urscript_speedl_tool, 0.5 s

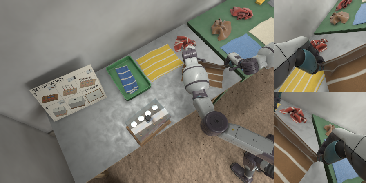R 592 1175 739, -1 99 13, -5 -13 99, 0, tips 20 52 154, 28 65 155, 6 61 154. L 318 1174 811, 3 100 8, -18 9 -98, 0, tips 21 -49 154, 32 -62 155, 6 -60 153. Base. Camera 1268, -6 91 42, 100 6 0

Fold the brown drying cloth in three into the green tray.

speedl(in_tool([-0.017, 0.051, 0.064, 0.04, 0.00, 0.06]), a=5) # right
rq_move(255) # right
set_thumb([0.000, 0.000, 0.000]) # right
set_index([0.000, 0.000, 0.000]) # right
set_middle([0.000, 0.000, 0.000]) # right
speedl(in_tool([0.005, -0.056, 0.061, -0.02, 0.00, 0.02]), a=5) # left
rq_move(255) # left
set_thumb([0.000, 0.000, 0.000]) # left
set_index([0.000, 0.000, 0.000]) # left
set_middle([0.000, 0.000, 0.000]) # left
set_base([0.000, 0.000, 0.000])
